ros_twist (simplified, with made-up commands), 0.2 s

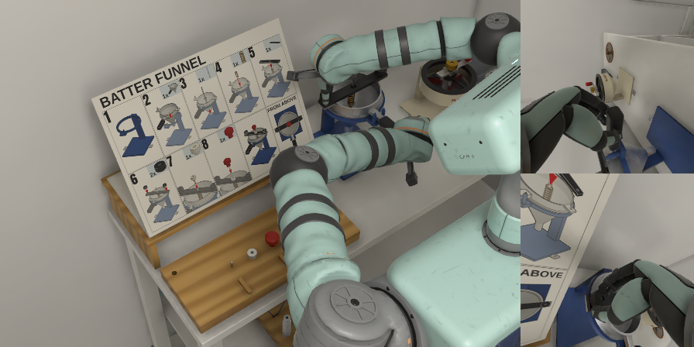R 598 -192 221, 0 1 -100, 72 -69 -1, 23, tips 12 21 104, 20 57 106, 6 57 106. L 444 -269 186, 71 0 -71, 0 100 0, 18, tips 12 -24 104, 18 -55 105, 3 -56 105. Base. Camera -239 541 1230, 55 -37 -75, -57 -82 -1

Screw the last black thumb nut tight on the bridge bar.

right_twist: {linear: {x: 0.000, y: 0.000, z: 0.000}, angular: {x: -0.01, y: 0.01, z: 1.91}}
right_gripper: {position: 0.026}
right_thumb: {thumb_x: -0.004, thumb_y: -0.011, thumb_z: 0.001}
right_index: {index_x: -0.001, index_y: 0.007, index_z: 0.000}
right_middle: {middle_x: 0.000, middle_y: 0.012, middle_z: -0.001}
left_twist: {linear: {x: -0.001, y: -0.003, z: 0.000}, angular: {x: 0.00, y: 0.00, z: 0.00}}
left_gripper: {position: 0.004}
left_thumb: {thumb_x: 0.000, thumb_y: 0.000, thumb_z: 0.000}
left_index: {index_x: 0.000, index_y: 0.000, index_z: 0.000}
left_middle: {middle_x: 0.000, middle_y: 0.000, middle_z: 0.000}
cmd_vel: {linear: {x: 0.000, y: 0.000}, angular: {z: 0.00}}
